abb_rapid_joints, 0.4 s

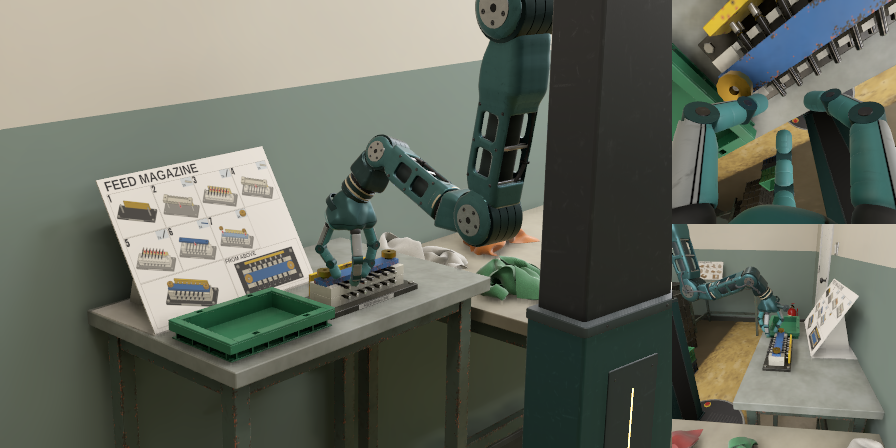R joints 1 2 108 22 -77 147, 445 29 80, 0 0 -100, -84 -55 0, 43, tips 0 -27 151, 27 16 152, -27 15 152. Torso joints 836. Base. Camera -1051 1245 707, 76 -60 -27, -62 -78 0
MoveAbsJ [1.4,2.4,108.3,21.8,-76.9,146.6], vmax, fine, tool0;
g_MoveTo 42.7;
Set_thumb [0.0,-26.9,151.3];
Set_index [27.1,15.6,152.2];
Set_middle [-26.6,15.4,152.1];
Set_torso [836.1];
Set_base [0.0,0.0,0.0];

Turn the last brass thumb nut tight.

MoveAbsJ [-2.4,5.6,104.1,20.0,-75.0,149.5], vmax, fine, tool0;
g_MoveTo 46.3;
Set_thumb [0.0,-32.2,152.4];
Set_index [26.6,15.3,152.1];
Set_middle [-26.3,15.1,152.1];
Set_base [-0.2,0.0,0.1];
